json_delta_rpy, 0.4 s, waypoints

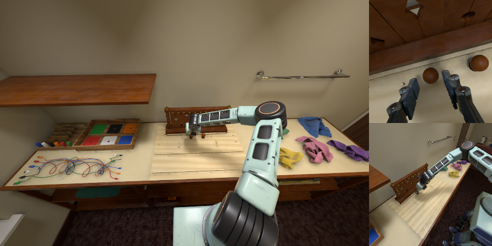R 614 51 80, 42 0 -91, -1 -100 0, 46. Base. Camera 1 131 814, 71 -3 -70, -4 -100 0

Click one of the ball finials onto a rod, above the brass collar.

{"arm": {"position": {"x": 13.2, "y": -0.9, "z": -27.2}}}
